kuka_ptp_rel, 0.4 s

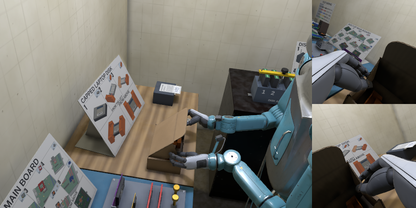R joints 8 10 -34 100 -57 -36 139, 539 -71 101, 74 61 -29, 66 -73 15, 4, tips 15 38 125, 22 59 127, 4 55 126. L joints 6 13 -41 105 -66 -60 150, 509 124 99, 89 -35 -30, -41 -90 -15, 3, tips 15 -37 125, 22 -58 126, 4 -53 125. Torso joints 324. Base. Camera 390 929 939, 20 -78 -59, -95 -30 7

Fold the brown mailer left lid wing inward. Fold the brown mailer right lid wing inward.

R: PTP_REL {A1 -1.29, A2 -1.07, A3 1.08, A4 -2.57, A5 -6.93, A6 2.92, A7 5.74}
R: GRIP(0.0)
L: PTP_REL {A1 -0.55, A2 -0.24, A3 -0.65, A4 -3.12, A5 -4.93, A6 0.73, A7 5.58}
L: GRIP(0.0)
L: SET_index({index_x -1.0, index_y 1.6, index_z -0.4})
L: SET_middle({middle_x 0.5, middle_y -1.7, middle_z 1.3})
